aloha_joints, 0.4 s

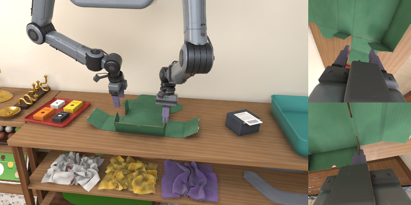R joints -36 9 -15 104 -17 -80 34, 114 -172 938, -24 1 -97, -1 -100 0, 2. L joints 20 32 -106 111 21 -78 -7, 162 62 995, 27 0 -96, -96 1 -27, 62. Torso joints 756. Base. Camera -966 -308 1544, 89 16 -43, 18 -98 1
[0.356, 0.556, -1.856, 1.930, 0.364, -1.361, -0.120, 0.66, -0.625, 0.161, -0.256, 1.812, -0.297, -1.388, 0.595, 0.02, 0.756, 0.000, 0.000, 0.000]

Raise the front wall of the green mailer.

[0.349, 0.553, -1.852, 1.914, 0.360, -1.348, -0.120, 0.66, -0.413, -0.059, -0.061, 1.559, -0.378, -1.703, 0.448, 0.00, 0.756, 0.000, 0.000, 0.000]
